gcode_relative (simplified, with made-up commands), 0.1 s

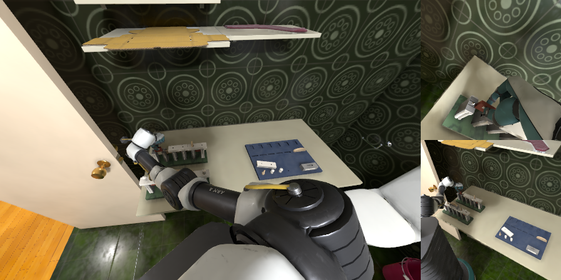R 672 -139 144, 3 -2 -100, 83 -55 4, 0, tips 15 38 124, 16 56 125, 7 45 63, -10 43 56, -22 42 51. Base. Head -38 46. Camera 56 -52 764, 55 -43 -72, -62 -79 0

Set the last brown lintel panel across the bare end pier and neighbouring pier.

G91 G1 X0.1 Y-0.1 Z-4.6
